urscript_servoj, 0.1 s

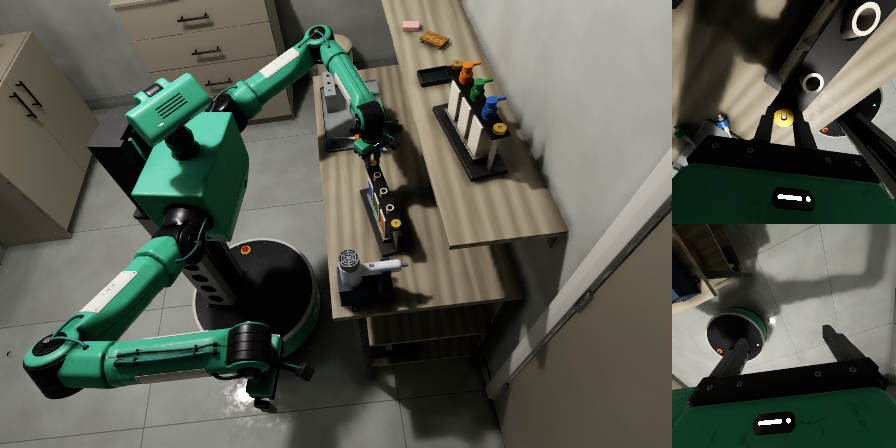R joints 18 116 -8 105 117 -95 10, 403 -564 331, 0 0 -100, 0 -100 0, 110. L joints 105 45 -102 108 -80 85 -163, 551 200 165, 0 0 -100, -71 -70 0, 27. Torso joints 528. Base. Camera 650 -773 1250, -15 55 -82, 99 11 -10
servoj([0.3197, 2.0272, -0.1332, 1.8279, 2.0461, -1.6550, 0.1734]) # right
rq_move(0) # right
servoj([1.8367, 0.7806, -1.7875, 1.8937, -1.4018, 1.4861, -2.8465]) # left
rq_move(192) # left
set_torso([0.528])
set_base([0.000, 0.000, 0.0000])

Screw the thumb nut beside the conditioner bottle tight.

servoj([1.8370, 0.7781, -1.7877, 1.8944, -1.4000, 1.4857, -2.8356]) # left
rq_move(168) # left
set_base([0.000, 0.000, -0.0002])
